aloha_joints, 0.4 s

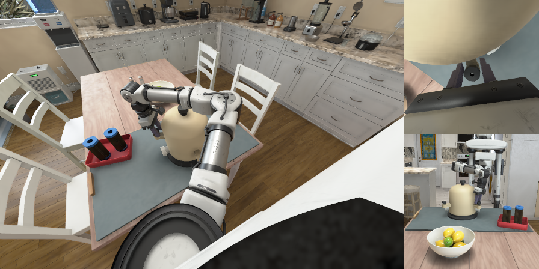R joints 49 98 -94 97 94 -97 -14, 748 -48 151, -9 -18 -98, -88 47 -1, 38. Torso joints 624. Base. Head -27 49. Camera 239 -36 653, 58 -30 -75, -45 -89 0
[0.863, 1.712, -1.632, 1.701, 1.642, -1.688, -0.247, 0.35, 0.624, 0.000, 0.000, 0.000, -0.471, 0.855]

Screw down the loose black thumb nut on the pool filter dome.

[0.799, 1.715, -1.643, 1.635, 1.652, -1.688, -0.251, 0.35, 0.624, 0.000, 0.000, 0.000, -0.469, 0.855]
